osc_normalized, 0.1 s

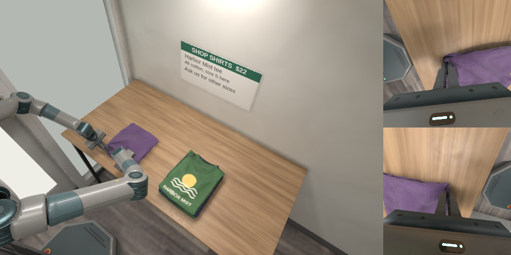R 609 -107 20, 21 14 -97, -98 0 -22, 7. L 609 109 21, 21 -14 -97, 98 0 21, 7. Base. Camera 224 -799 1319, 53 33 -78, 57 -82 4

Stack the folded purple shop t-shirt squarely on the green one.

[0.006, 0.002, 0.032, 0.000, 0.000, 0.000, 0.91, 0.007, 0.001, 0.032, 0.000, 0.000, 0.000, 0.92, 0.000, 0.000, 0.000]
